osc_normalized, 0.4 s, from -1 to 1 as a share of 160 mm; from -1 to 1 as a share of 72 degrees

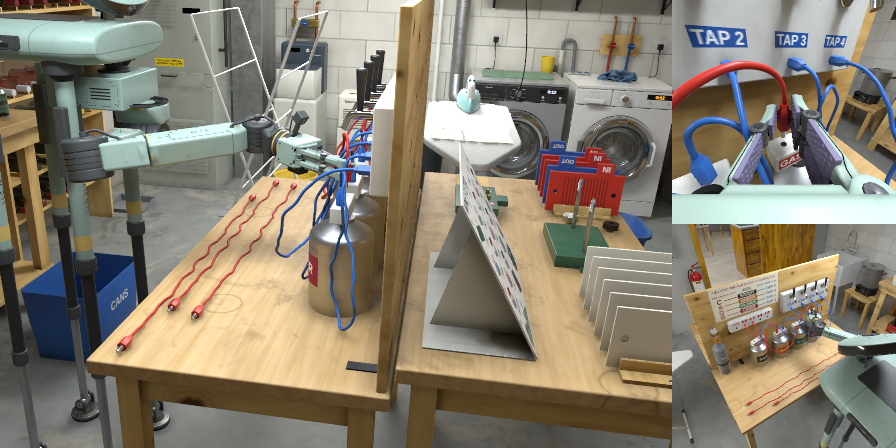R 803 -298 1089, 87 -48 -11, -48 -88 2, 17. Base. Camera 1012 -1553 1458, -16 92 -36, 98 18 3

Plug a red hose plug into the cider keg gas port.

[-0.001, 0.001, -0.080, -0.010, -0.002, 0.000, 1.00, 0.000, 0.000, 0.000]
